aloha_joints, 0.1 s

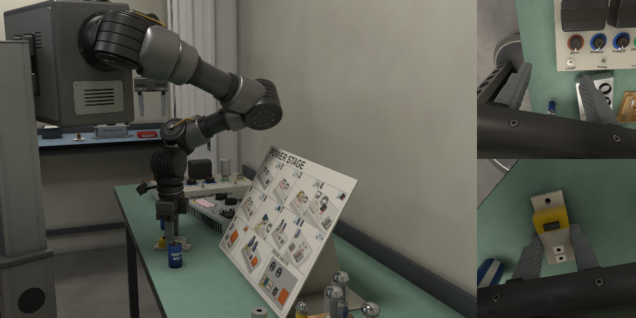R joints 69 10 -132 130 -67 -45 -103, 233 -161 25, 1 0 -100, 75 66 1, 33. L joints 119 40 -118 126 -70 13 48, 438 271 312, 0 0 -100, 82 -57 0, 60. Torso joints 894. Base. Camera -441 -1248 490, 63 76 -19, 77 -64 -1
[2.073, 0.691, -2.056, 2.199, -1.227, 0.220, 0.844, 0.54, 1.211, 0.171, -2.300, 2.268, -1.162, -0.782, -1.789, 0.30, 0.894, 0.000, 0.000, 0.000]

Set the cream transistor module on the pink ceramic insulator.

[2.073, 0.693, -2.056, 2.199, -1.226, 0.219, 0.843, 0.54, 1.242, 0.145, -2.305, 2.306, -1.180, -0.768, -1.716, 0.00, 0.894, 0.000, 0.000, 0.000]
